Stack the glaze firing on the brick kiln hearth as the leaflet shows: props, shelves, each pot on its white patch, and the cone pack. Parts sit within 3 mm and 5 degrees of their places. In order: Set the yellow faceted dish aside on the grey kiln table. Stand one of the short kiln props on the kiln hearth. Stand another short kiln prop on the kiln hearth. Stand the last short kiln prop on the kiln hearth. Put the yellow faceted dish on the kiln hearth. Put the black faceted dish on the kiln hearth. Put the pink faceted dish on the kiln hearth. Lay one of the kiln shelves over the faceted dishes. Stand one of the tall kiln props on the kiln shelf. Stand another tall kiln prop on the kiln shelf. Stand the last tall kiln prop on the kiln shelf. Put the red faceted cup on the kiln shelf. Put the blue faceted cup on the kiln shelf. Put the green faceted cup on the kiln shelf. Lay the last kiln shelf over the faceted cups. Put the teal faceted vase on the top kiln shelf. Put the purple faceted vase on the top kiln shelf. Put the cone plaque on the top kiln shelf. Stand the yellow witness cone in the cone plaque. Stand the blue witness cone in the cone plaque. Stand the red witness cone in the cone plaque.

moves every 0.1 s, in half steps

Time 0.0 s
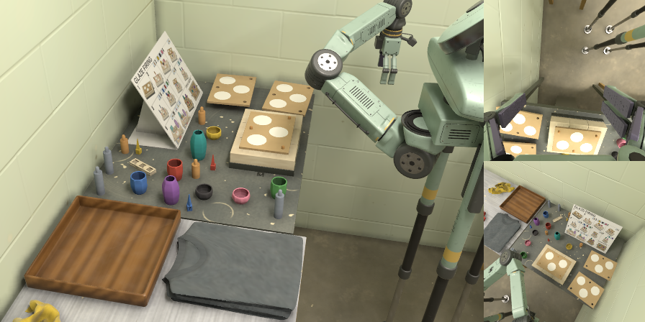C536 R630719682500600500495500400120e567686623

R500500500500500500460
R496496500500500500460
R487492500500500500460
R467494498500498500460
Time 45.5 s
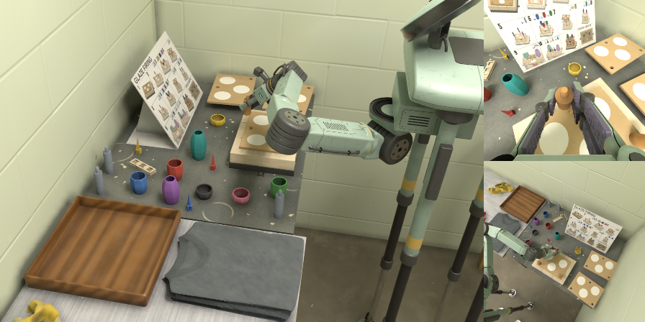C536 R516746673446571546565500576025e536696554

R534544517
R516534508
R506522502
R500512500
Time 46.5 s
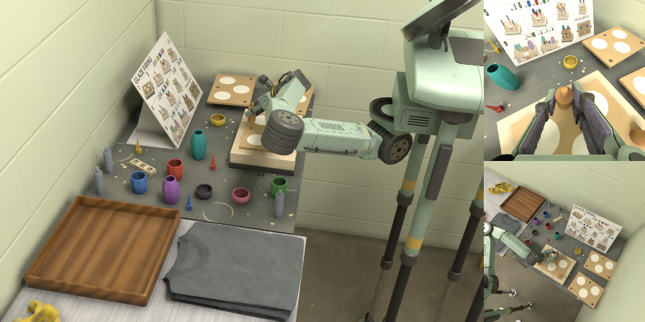C536 R519753674447571546566500576025e533699558

R500518500
R500528500502500501500
R500530500
R500528500e496514500
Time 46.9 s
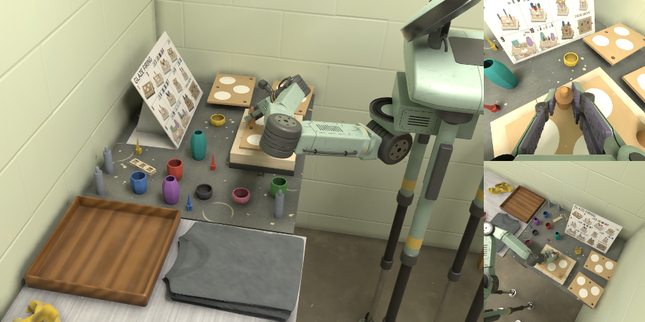C536 R519758674446570547565499576025e532702558

R500522500e497506501
R500516500
R500508500
R500504500
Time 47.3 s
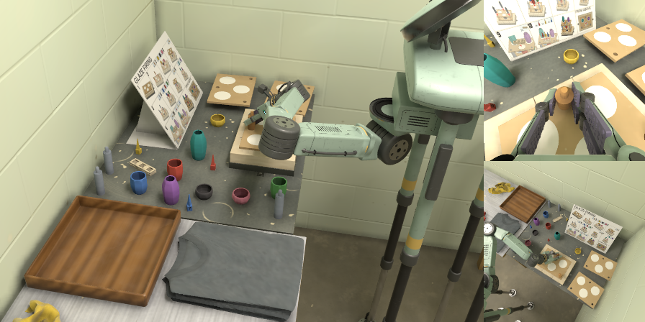C536 R519762674446570547566499575025e531704559

hold
hold
hold
R500502500500500500540
R500502500500500500540
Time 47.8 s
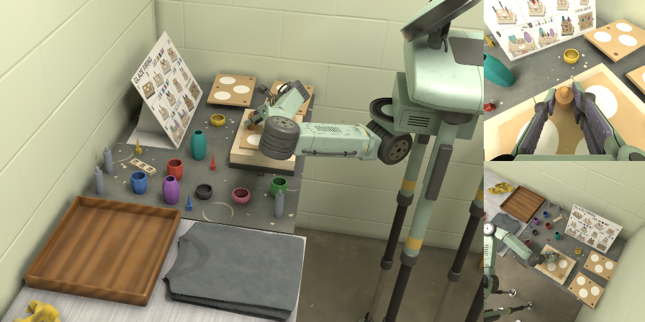C536 R519762674446570547566500576030e531704559

R500500500500500500540
R500498500500500500540
R500498500500500500536
hold
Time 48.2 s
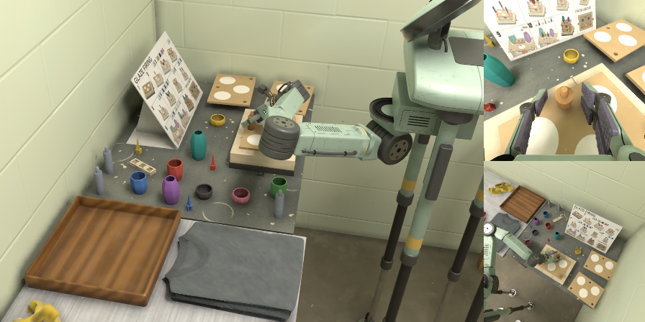C536 R519762674446570547566499576063e531704559

hold
hold
hold
R500490500
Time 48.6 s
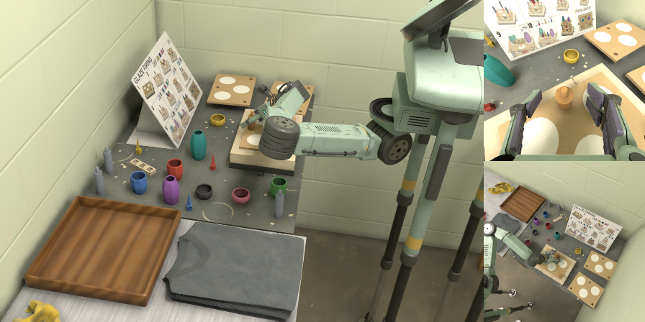C536 R519762674446570547566499576077e531704559

R500474500
R500454500
R497442501
R484444513499502497500
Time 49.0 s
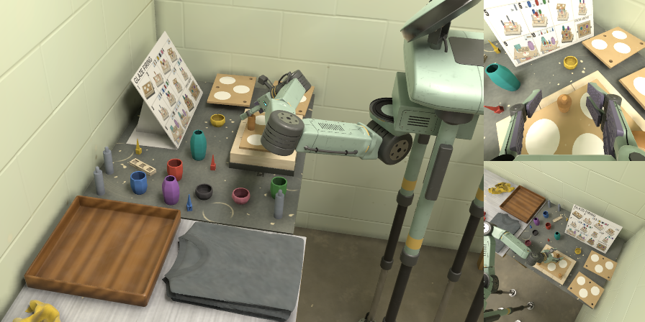C536 R519752674447570547566499575077e533699558

R470456529496504494500
R450474550488510487500
R434496563479518482500
R427518571473522475500
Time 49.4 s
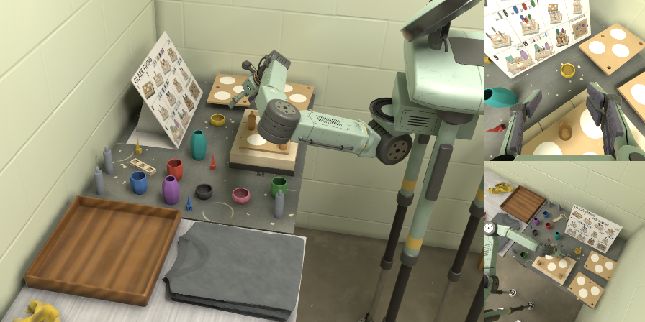C536 R509747684456579544571500570077e531696567

R427538576469524474500
R435552578467526473500
R444562577467526475500
R456564567471522481500
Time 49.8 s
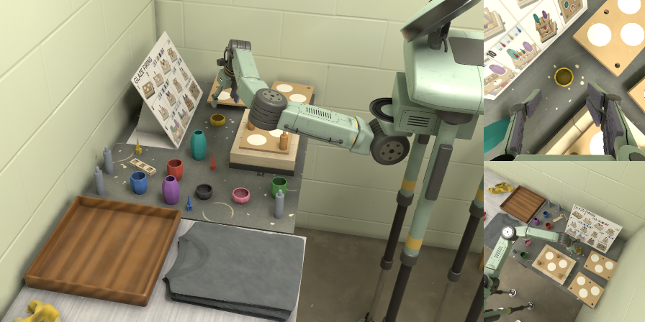C536 R494759702484595527584499554077e526703594

R465564555477518487500
R474558537485510494500
R483554524492504499500
R491538512497502501500
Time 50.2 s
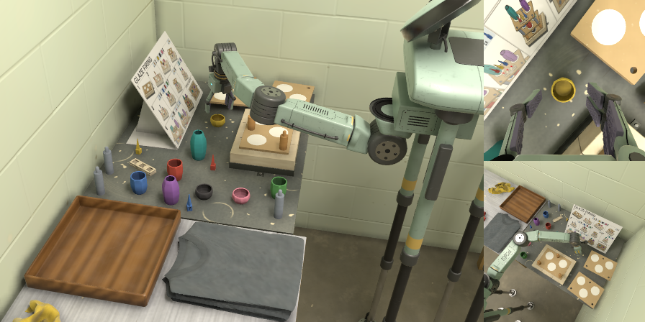C536 R489771709490598518588500548077e527711613

R497524503
R498514499
hold
hold
